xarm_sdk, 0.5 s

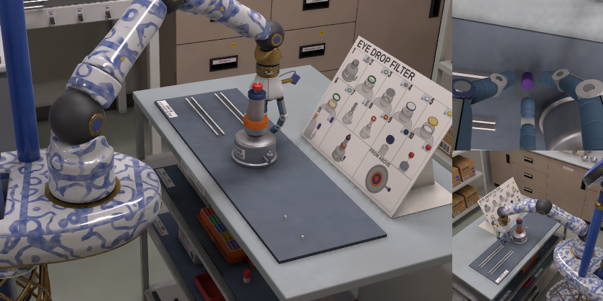R 529 301 42, 0 0 -100, -14 -99 0, 32, tips 0 -24 146, 20 12 146, -21 12 147. Base. Camera 103 -1398 949, 16 86 -49, 98 -17 2
arm.set_servo_cartesian([528.8, 301.5, 41.7, -179.9, -0.2, -8.0])
arm.set_gripper_position(191)
arm.move_thumb(0.0, -24.4, 146.1)
arm.move_index(20.4, 11.7, 146.2)
arm.move_middle(-20.8, 12.1, 146.7)
base.move(0.0, 0.0, 0.0)

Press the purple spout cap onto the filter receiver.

arm.set_servo_cartesian([529.1, 301.8, 28.2, -179.8, -0.3, -8.0])
arm.set_gripper_position(194)
arm.move_thumb(0.0, -23.8, 146.2)
arm.move_index(19.8, 11.6, 146.2)
arm.move_middle(-21.2, 12.2, 146.8)
base.move(0.0, -0.1, 0.0)
